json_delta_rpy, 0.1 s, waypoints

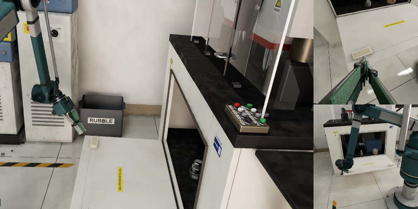R 356 731 87, 57 -24 -78, -39 -92 -1, 0. Camera 547 -932 1035, 14 90 -41, 99 -10 10

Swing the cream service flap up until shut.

{"arm": {"position": {"x": -24.0, "y": 6.5, "z": -13.2}, "rotation": {"roll": 0.0, "pitch": 1.1, "yaw": 3.0}}}
